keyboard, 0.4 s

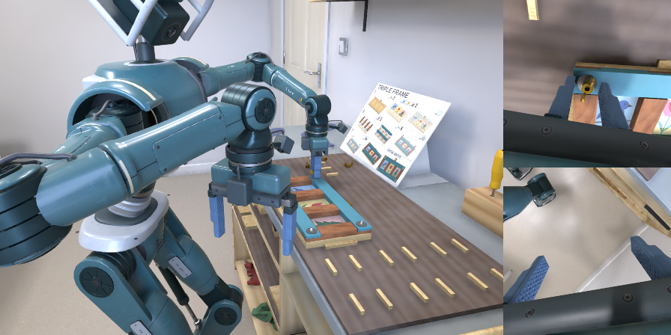R -7 321 518, 0 100 0, 89 0 -45, 110. L 189 450 1102, 0 100 0, 5 0 -100, 32. Base. Camera 515, -1 36 93, 100 2 0

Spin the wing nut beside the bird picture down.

L> a1 r1 w1 z12
